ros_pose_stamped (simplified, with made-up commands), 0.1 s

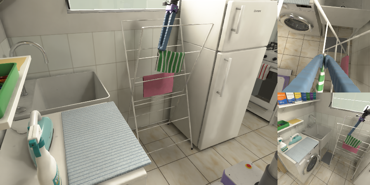R 861 429 1119, -8 27 -96, 100 3 -7, 2. Camera -333 1159 1448, 81 -36 -46, -41 -91 0
pose: {position: {x: 0.8610, y: 0.4290, z: 1.1192}, orientation: {x: -0.694, y: -0.706, z: -0.070, w: 0.124}}
gripper: {position: 0.0017}

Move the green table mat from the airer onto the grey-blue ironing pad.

pose: {position: {x: 0.8697, y: 0.4217, z: 1.1560}, orientation: {x: -0.696, y: -0.700, z: -0.104, w: 0.126}}
gripper: {position: 0.0000}
